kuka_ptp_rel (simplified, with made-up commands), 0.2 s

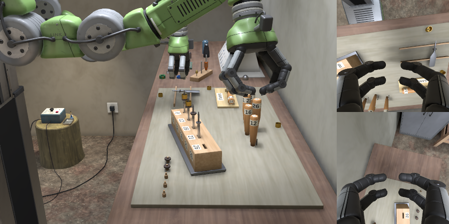R joints -4 9 69 41 95 146 -82, 592 -268 272, 11 -41 -91, -96 -26 0, 23, tips 18 -19 130, 18 19 131, -18 19 131, -18 -20 131. L joints 18 -22 58 82 109 160 -7, 417 311 132, 1 1 -100, 14 99 1, 28, tips 18 22 131, 18 -22 131, -18 -22 131, -18 22 131. Torso joints 800. Base. Camera 472 -992 535, -7 92 -38, 100 6 -3

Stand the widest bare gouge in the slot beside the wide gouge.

R: PTP_REL {A1 0.01, A2 -0.10, A3 0.10, A4 0.04, A5 -0.03, A6 0.03, A7 -0.04}
R: GRIP(22.3)
L: PTP_REL {A1 5.82, A2 6.44, A3 -3.52, A4 -5.72, A5 0.52, A6 -1.69, A7 -0.78}
